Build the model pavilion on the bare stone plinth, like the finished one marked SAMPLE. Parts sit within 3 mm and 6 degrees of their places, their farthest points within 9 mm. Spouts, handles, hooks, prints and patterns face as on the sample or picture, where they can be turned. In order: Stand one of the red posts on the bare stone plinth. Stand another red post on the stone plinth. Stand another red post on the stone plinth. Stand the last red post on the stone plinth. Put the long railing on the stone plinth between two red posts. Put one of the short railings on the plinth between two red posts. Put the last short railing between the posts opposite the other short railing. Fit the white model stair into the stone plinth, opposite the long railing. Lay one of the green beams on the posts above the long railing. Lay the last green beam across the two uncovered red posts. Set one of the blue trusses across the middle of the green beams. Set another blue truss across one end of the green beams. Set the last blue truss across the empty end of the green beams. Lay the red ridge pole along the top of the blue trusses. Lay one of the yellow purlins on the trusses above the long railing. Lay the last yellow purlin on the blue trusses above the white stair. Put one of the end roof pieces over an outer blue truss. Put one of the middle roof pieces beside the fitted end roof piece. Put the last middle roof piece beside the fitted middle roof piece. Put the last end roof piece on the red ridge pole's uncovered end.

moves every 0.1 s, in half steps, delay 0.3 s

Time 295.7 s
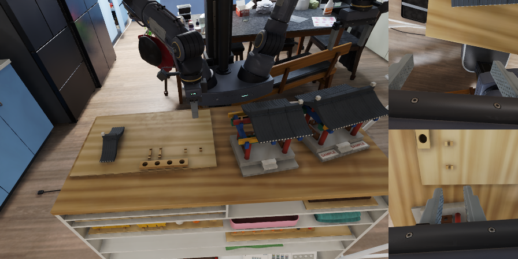C543 R487618398500600499491501600028e448544463 L633594453500600500401500487110e609531527

R392524516
R392524516502502502500
R392524516502504502500
R390524516500504500500
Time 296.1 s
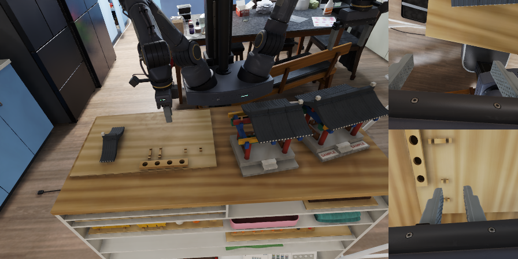C543 R464624401501600500493501600028e442542472 L633594453500600500401500487110e609531527

R390524518
R390526518500504502500e473514511
R395524515500504502500
R392524516500504500500
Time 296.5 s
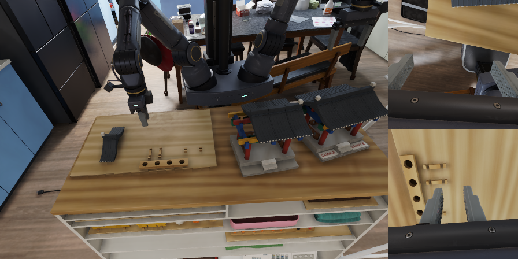C543 R441629404500600500495500600028e439542477 L633594453500600500401500487110e609531527

R394524516
R403522516
R422518512
R441512510
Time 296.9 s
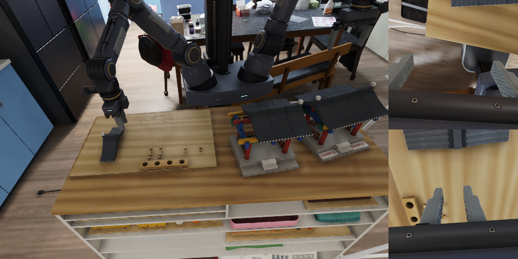C543 R417635407500600500498500600028e433545478 L633594453500600500401500487110e609531527

R466506507
R481502504
R491500502
hold
